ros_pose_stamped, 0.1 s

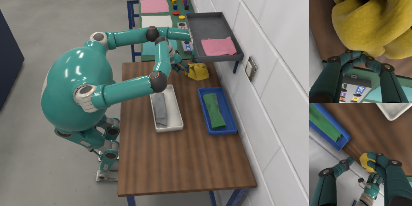R 579 51 125, 57 0 -82, -63 64 -44, 31, tips 0 -25 146, 12 24 147, -12 23 147. L 704 260 18, 3 21 -98, -99 -16 -7, 0, tips 0 7 143, 12 -7 145, -12 -6 145. Base. Camera 344 -1033 1045, 4 68 -74, 100 -6 -1
right_pose: {position: {x: 0.5787, y: 0.0506, z: 0.1253}, orientation: {x: -0.403, y: 0.864, z: -0.129, w: 0.271}}
right_gripper: {position: 0.0313}
right_thumb: {thumb_x: 0.0000, thumb_y: -0.0249, thumb_z: 0.1455}
right_index: {index_x: 0.0115, index_y: 0.0238, index_z: 0.1467}
right_middle: {middle_x: -0.0115, middle_y: 0.0232, middle_z: 0.1467}
left_pose: {position: {x: 0.7039, y: 0.2601, z: 0.0178}, orientation: {x: -0.758, y: 0.643, z: 0.057, w: 0.093}}
left_gripper: {position: 0.0000}
left_thumb: {thumb_x: 0.0000, thumb_y: 0.0065, thumb_z: 0.1428}
left_index: {index_x: 0.0115, index_y: -0.0070, index_z: 0.1449}
left_middle: {middle_x: -0.0115, middle_y: -0.0055, middle_z: 0.1449}
base: {forward: 0.0000, left: 0.0000, turn_left: 0.000}

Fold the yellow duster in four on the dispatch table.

right_pose: {position: {x: 0.5789, y: 0.0504, z: 0.1254}, orientation: {x: -0.403, y: 0.865, z: -0.129, w: 0.271}}
right_gripper: {position: 0.0314}
right_thumb: {thumb_x: 0.0000, thumb_y: -0.0241, thumb_z: 0.1455}
right_index: {index_x: 0.0115, index_y: 0.0239, index_z: 0.1466}
right_middle: {middle_x: -0.0115, middle_y: 0.0229, middle_z: 0.1466}
left_pose: {position: {x: 0.7039, y: 0.2605, z: 0.0168}, orientation: {x: -0.758, y: 0.643, z: 0.057, w: 0.093}}
left_thumb: {thumb_x: 0.0000, thumb_y: 0.0025, thumb_z: 0.1425}
left_index: {index_x: 0.0115, index_y: -0.0027, index_z: 0.1444}
left_middle: {middle_x: -0.0115, middle_y: -0.0022, middle_z: 0.1440}
base: {forward: -0.0001, left: 0.0000, turn_left: 0.000}
